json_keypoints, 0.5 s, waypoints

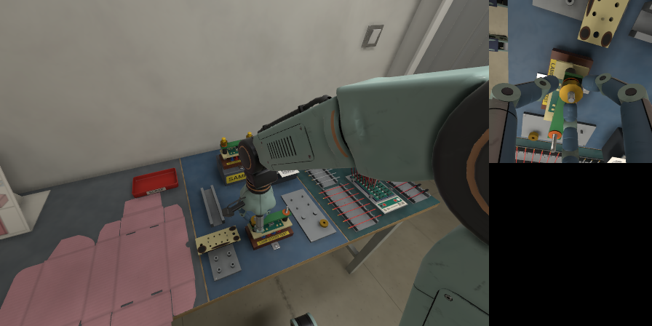R 349 42 108, 1 0 -100, 97 -24 1, 32, tips 0 -24 147, 21 12 147, -21 12 147. Base. Camera 61 181 611, 70 -26 -66, -34 -94 0
{"arm": {"points": [347.9, 41.7, 227.5, 323.4, 47.9, 107.4, 374.1, 35.3, 107.7], "thumb": [0.0, -24.0, 146.6], "index": [21.1, 12.0, 146.7], "middle": [-21.0, 11.9, 146.8]}, "base": [0.0, 0.0, 0.000]}

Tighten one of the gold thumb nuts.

{"arm": {"points": [346.9, 42.7, 228.2, 331.8, 22.4, 108.1, 364.7, 62.3, 108.3], "thumb": [0.0, -24.1, 146.6], "index": [20.5, 11.3, 146.5], "middle": [-20.1, 11.5, 146.8]}}
